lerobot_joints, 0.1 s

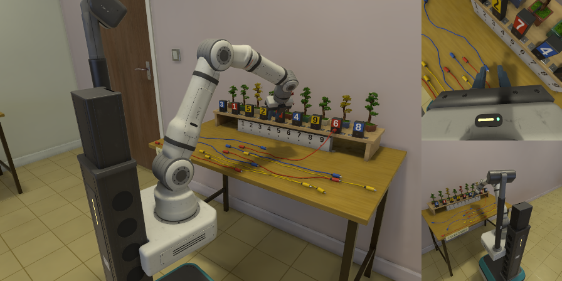R joints 5 23 94 39 56 -88, 654 68 177, 26 50 -82, 89 -46 0, 26. Torso joints 310. Base. Camera -370 -766 568, 57 74 -36, 78 -63 -4
{"j1.pos": 4.7, "j2.pos": 22.6, "j3.pos": 93.6, "j4.pos": 39.2, "j5.pos": 55.8, "j6.pos": -87.7, "grip.pos": 24, "t1.pos": 310.2, "forward.pos": 0.0, "left.pos": 0.0, "turn_left.pos": 0.0}

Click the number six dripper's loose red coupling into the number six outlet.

{"j1.pos": 1.2, "j2.pos": 22.1, "j3.pos": 95.2, "j4.pos": 39.6, "j5.pos": 58.8, "j6.pos": -93.7, "grip.pos": 24, "t1.pos": 310.2, "forward.pos": 0.1, "left.pos": 0.0, "turn_left.pos": 0.0}
